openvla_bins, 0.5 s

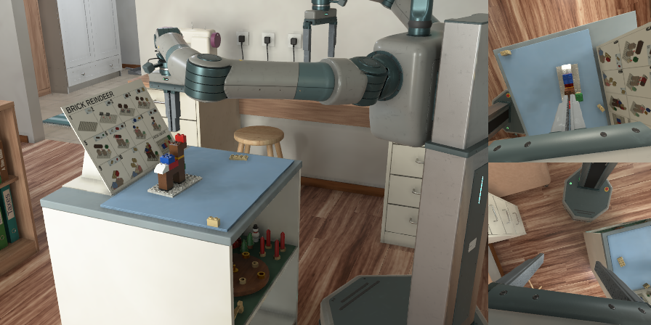R 275 -387 1964, 2 93 36, -72 26 -64, 128. L -212 -108 1631, 1 93 36, -87 -17 46, 5. Camera 685, -2 -93 -36

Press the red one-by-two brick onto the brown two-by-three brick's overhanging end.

128 128 128 128 128 128 255 137 135 148 128 128 128 15
